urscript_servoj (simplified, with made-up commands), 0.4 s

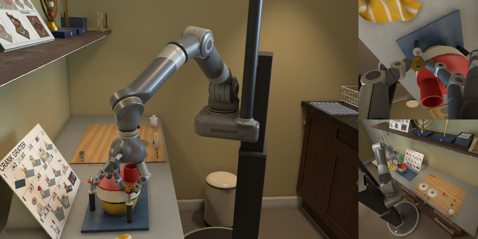R joints -79 49 -10 73 -16 75 55, 270 614 152, 4 -10 -99, 99 -11 5, 24, tips 0 -25 175, 30 108 170, 0 22 178, -30 95 176. Torso joints 791. Base. Camera -135 1534 672, 24 -93 -28, -96 -26 3
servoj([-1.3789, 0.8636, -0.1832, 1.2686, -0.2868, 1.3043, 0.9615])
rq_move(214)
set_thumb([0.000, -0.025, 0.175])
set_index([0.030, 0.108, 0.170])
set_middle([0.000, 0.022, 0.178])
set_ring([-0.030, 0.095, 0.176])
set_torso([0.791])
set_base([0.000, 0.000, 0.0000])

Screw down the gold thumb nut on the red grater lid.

servoj([-1.3415, 0.8605, -0.1191, 1.2633, -0.3430, 1.3134, 0.6277])
rq_move(205)
set_thumb([0.000, -0.029, 0.175])
set_index([0.030, 0.108, 0.171])
set_middle([0.000, 0.026, 0.178])
set_ring([-0.030, 0.094, 0.176])
set_torso([0.790])
set_base([0.000, 0.000, 0.0002])
